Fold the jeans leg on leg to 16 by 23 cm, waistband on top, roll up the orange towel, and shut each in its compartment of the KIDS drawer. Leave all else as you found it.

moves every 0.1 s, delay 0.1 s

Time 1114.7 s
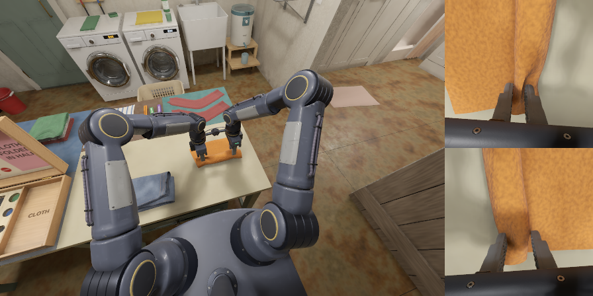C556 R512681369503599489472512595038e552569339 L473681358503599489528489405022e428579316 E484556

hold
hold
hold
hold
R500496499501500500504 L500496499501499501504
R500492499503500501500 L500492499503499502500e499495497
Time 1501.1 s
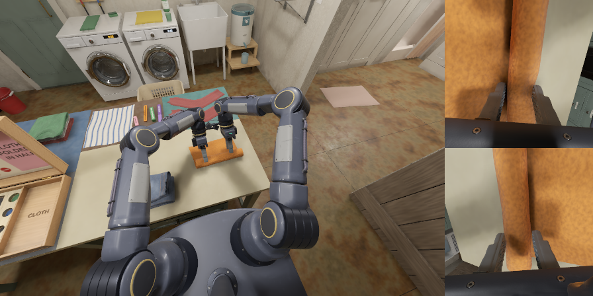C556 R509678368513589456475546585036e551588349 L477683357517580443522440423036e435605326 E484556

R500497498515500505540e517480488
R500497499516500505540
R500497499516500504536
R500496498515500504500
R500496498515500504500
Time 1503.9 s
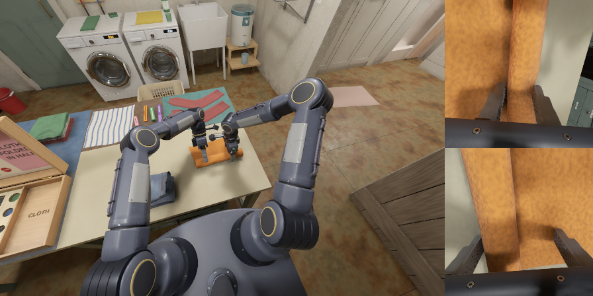C556 R508688370500600499473501596094e559576343 L477684357517580443522440423036e435605326 E484556

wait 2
R500500500498499499492
R499499502496499499500
R499499501496500499500
R499500499498500499490
hold
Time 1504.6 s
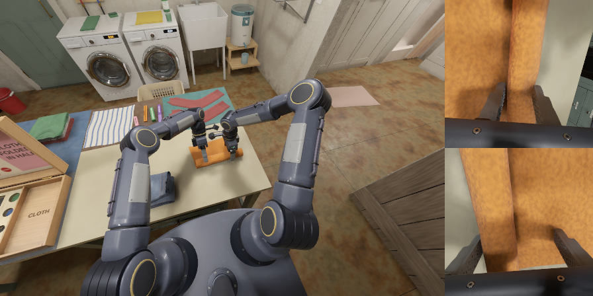C556 R508687371501600495472505596094e559578343 L477684357517580443522440423036e435605326 E484556

R500501499
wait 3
R500501499499500500503
hold
L500502498
L497497498502500501500
L495492498505500502500
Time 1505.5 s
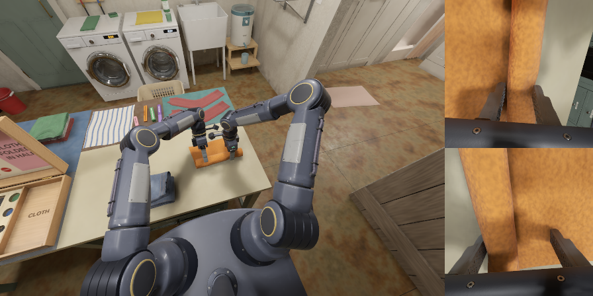C556 R508687371501600495472505596084e559578344 L477684357517580443522440423036e435605326 E484556

L493487498507500503497
L493486499506500502500
L496491499504500501500
R500501498499500500497
R500501498499500500490
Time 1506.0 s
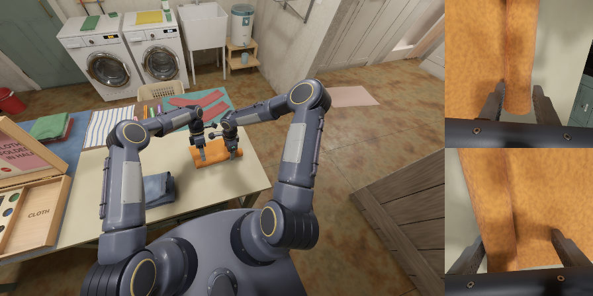C556 R508687371501600495472505596087e559578343 L475679357514586451524449418034e431596323 E484556

R500501498500500500497
hold
R500501498499500499506
L499499499500500500503
hold
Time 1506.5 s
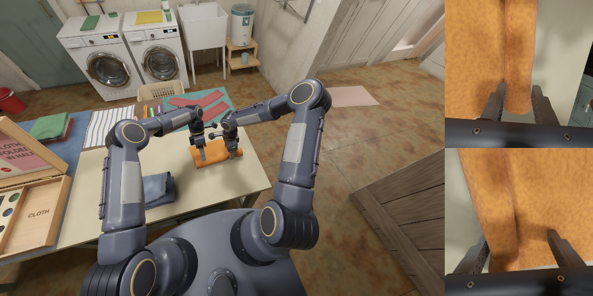C556 R508687371501600495472505596077e559578343 L475679356514586451524449417034e431596323 E484556

hold
hold
hold
hold
hold
L500499498506500502540
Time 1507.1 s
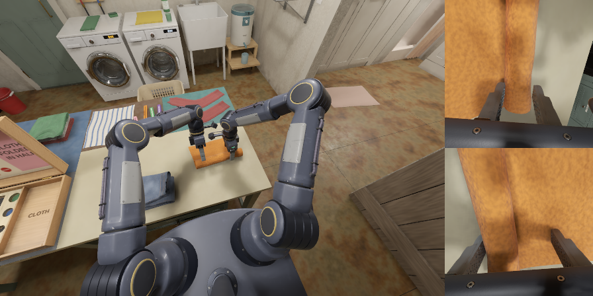C556 R508687371502600495472505596086e558578343 L474679356514586451524449418037e431596323 E484556

L500498498513500503540
L500496498516500504540
L500496499516500504536
L500496499515500504500e496477489
L500496499515500504500
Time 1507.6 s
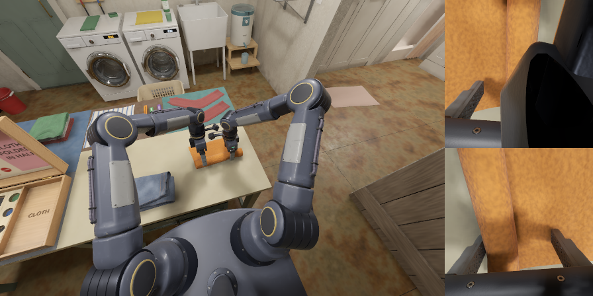C556 R508687371502600495472505596086e558578343 L475678356508596472527471408101e428584319 E484556

L500496499515500505500
L500496499514500504500
L500497499509500502500
hold
hold
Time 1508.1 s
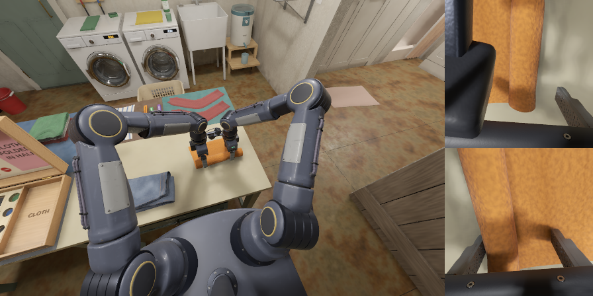C556 R508687371502600495472505596086e558578343 L475676356502600494528493404102e429573313 E484556

L500499499500500500500
L500500499500500500487
L499502499501500500500
L499504500501500501500
L499507501501500501500
L499509502501500501500
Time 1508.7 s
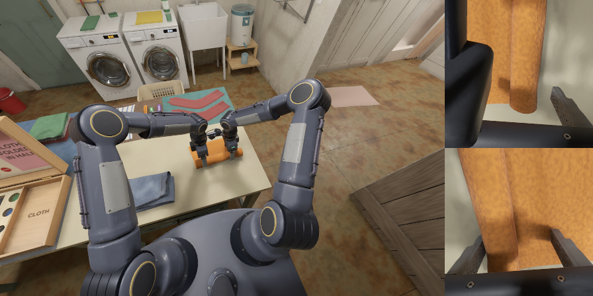C556 R508687371502600495472505596086e559578343 L475677357501600495528494404089e429573313 E484556

L498510502502500500500
L499510502502500500500
L499510501502500501500
L499510500
L499510500501500500500
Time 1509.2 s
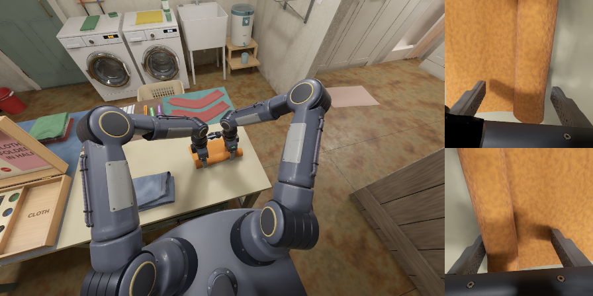C556 R508687371502600495472505596086e558578343 L474683358500600498528498404089e431575315 E484556

L499510500501500500500
L500507500
L500505499
L500503499
hold
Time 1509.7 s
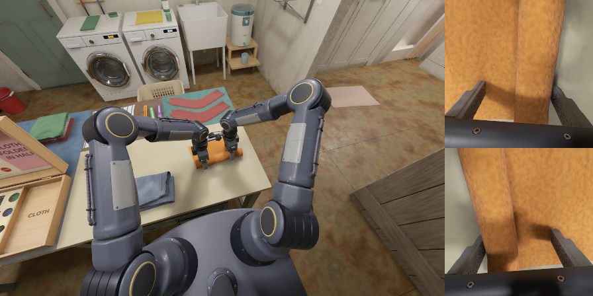C556 R508687371502600495472505596086e558578343 L474687358500600498528499404088e432578316 E484556

hold
L499500500498500499494
L499499501495500498500
hold
L499500499498500499497
L499500499499500499490
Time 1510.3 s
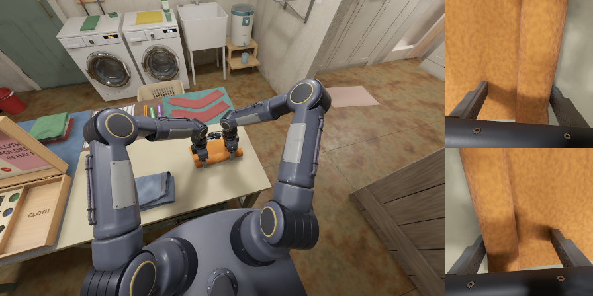C556 R508687371502600495472505596086e559578343 L474687359502600495528495404082e431579317 E484556

hold
L500501498500500500510
hold
hold
hold
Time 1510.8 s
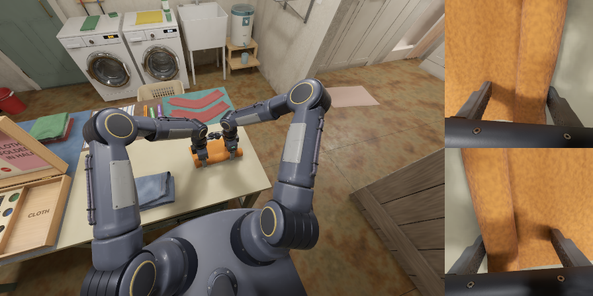C556 R508687371502600495472505596086e558578343 L474687359502600495528495404073e431579317 E484556

hold
hold
R500498501494500498490 L499499501494500499490
R500496503489500497490 L498497503490500498490
R499498502491500498490 L498498502492500498490
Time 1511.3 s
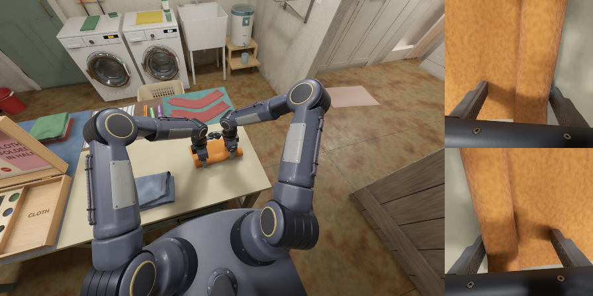C556 R508687371502600493472508596086e558578344 L474687359502600492528492404082e430580318 E484556

hold
L500501498499500499504
L500501498
hold
hold
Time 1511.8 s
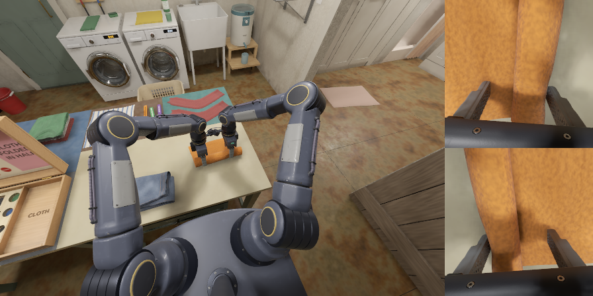C556 R508686372504599486472515595076e558581345 L474686360504599486528485405076e429583319 E484556

R500498500494500498493 L499500500494500499492
R499497502489500496500 L499498501489500497500
R499498502490500497493 L499499501491500497500
hold
hold
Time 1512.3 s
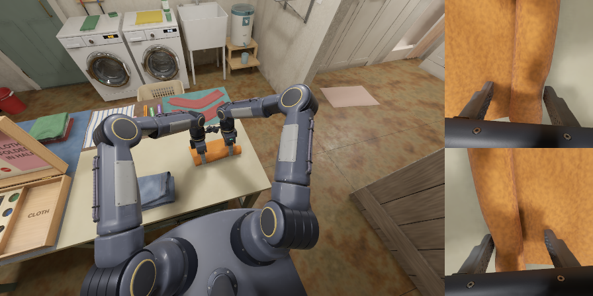C556 R507685373507597475473526593068e555585347 L473685361507597476527475407068e429587320 E484556

hold
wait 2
R500501498500500500503 L499502498499501500503
R500501498500500500503
R500500498499500500503 L500501498499500500500
R500500499497500499490 L499501499497500499494
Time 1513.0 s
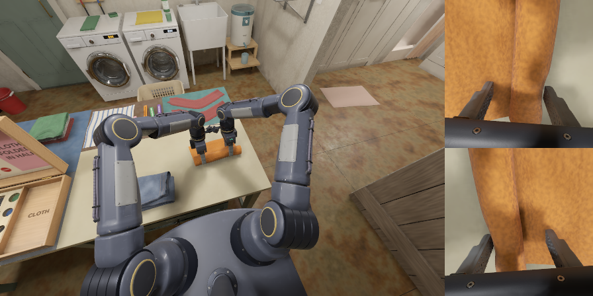C556 R507685373507597476473525593071e555585348 L473685361507597476527475407070e429588321 E484556

R499500502492500497500 L499500501493500498490
R499499503490500497500 L498500501491500498490
R499499501493500498500 L499501500494500498490
hold
L499503498
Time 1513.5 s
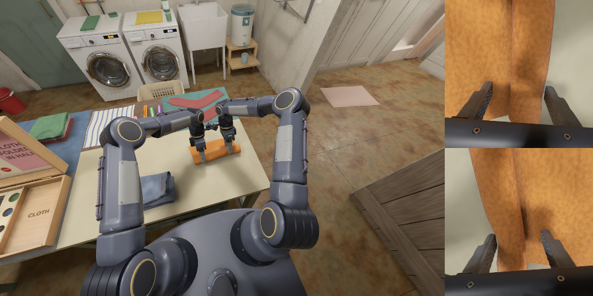C556 R507684374510593466474536590061e552589350 L473684362509594468526467409070e430592322 E484556

hold
L499502498499500500503
hold
hold
R499500501494500499492 L499500500494500498496
R498499503490500498500 L499500501490500497500
